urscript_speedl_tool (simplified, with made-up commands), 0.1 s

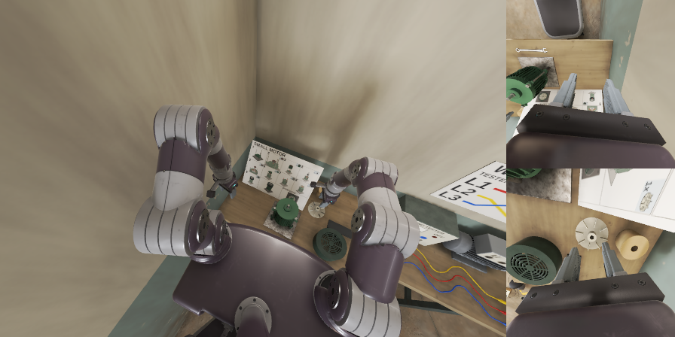R 373 855 369, -1 100 0, 16 0 99, 42. L -113 687 344, 0 100 0, -78 0 62, 50. Base. Camera 986, 0 83 56, 100 0 0

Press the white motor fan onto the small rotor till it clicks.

right: speedl(in_tool([-0.018, 0.004, 0.119, 0.00, 0.00, 0.00]), a=5)
right: rq_move(141)
left: speedl(in_tool([0.000, 0.000, 0.000, 0.00, 0.00, 0.00]), a=5)
left: rq_move(118)
set_base([0.000, 0.000, 0.00])
